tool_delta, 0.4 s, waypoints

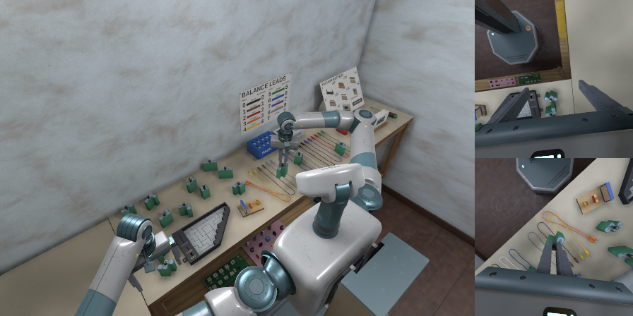R 189 906 958, 1 100 1, -98 1 20, 11. L -296 837 381, 0 100 0, -80 0 -60, 128. Base. Camera 1093, -3 66 75, 100 5 0

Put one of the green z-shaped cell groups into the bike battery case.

R639607498500501519489 L500501500500500500500 B500500500
